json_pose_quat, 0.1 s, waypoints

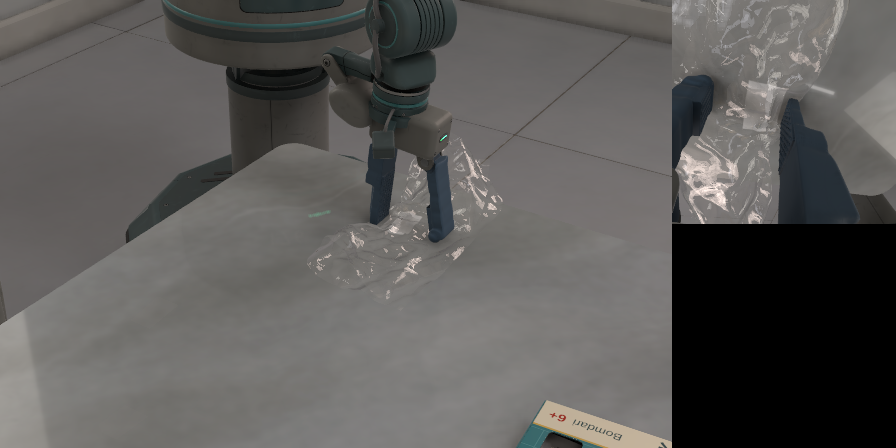R 495 51 463, -7 -8 -99, -68 -72 11, 66. Camera 1603 -235 1127, -84 17 -51, 20 98 0
{"arm": {"position": [0.495, 0.051, 0.463], "rotation": [0.050, 0.928, -0.369, -0.018], "gripper": 0.066}}

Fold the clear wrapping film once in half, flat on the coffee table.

{"arm": {"position": [0.509, 0.018, 0.462], "rotation": [0.060, 0.925, -0.373, -0.022]}}
